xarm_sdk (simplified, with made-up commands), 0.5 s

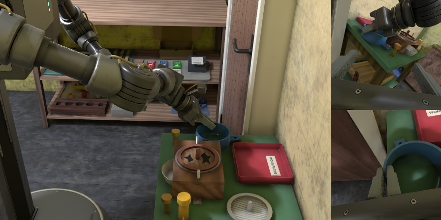R 631 55 43, 72 10 -69, 14 -99 0, 7. L 444 146 61, 67 -74 -9, -71 -67 22, 110. Camera 525 -1077 793, -3 85 -52, 100 4 0
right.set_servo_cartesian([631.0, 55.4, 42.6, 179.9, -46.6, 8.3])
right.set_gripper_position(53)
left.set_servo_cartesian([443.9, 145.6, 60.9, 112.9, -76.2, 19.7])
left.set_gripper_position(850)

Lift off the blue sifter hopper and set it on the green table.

right.set_servo_cartesian([630.6, 54.4, 33.4, 179.6, -46.6, 8.6])
right.set_gripper_position(0)
left.set_servo_cartesian([443.8, 145.4, 61.0, 112.9, -76.3, 19.6])
